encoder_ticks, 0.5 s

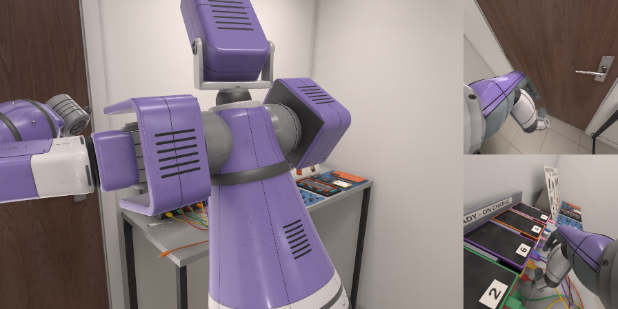R joints 46 1 -12 95 -33 -110 87, 538 -235 976, 29 3 -96, 4 -100 -1, 25, tips 16 19 107, 16 75 108, 6 43 73, -10 41 65. L joints 93 76 -68 140 54 -93 111, 420 261 1132, 24 -25 -94, -71 -71 0, 12, tips 18 -28 106, 18 -66 108, 6 -44 74, -10 -40 66. Torso joints 504. Base. Camera -469 435 1428, 74 -62 -27, -64 -77 1
2569,2064,1917,3128,1669,793,3041,25,16,19,107,16,75,108,6,43,73,-10,41,65,3102,2908,1277,3636,2666,994,3314,12,18,-28,106,18,-66,108,6,-44,74,-10,-40,66,504,0,0,2048

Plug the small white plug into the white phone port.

2473,2047,1832,3307,1725,813,2918,30,15,16,107,15,78,107,6,43,73,-10,41,65,3102,2908,1277,3636,2666,994,3314,13,18,-27,107,18,-66,107,6,-44,74,-10,-40,66,504,0,0,2048
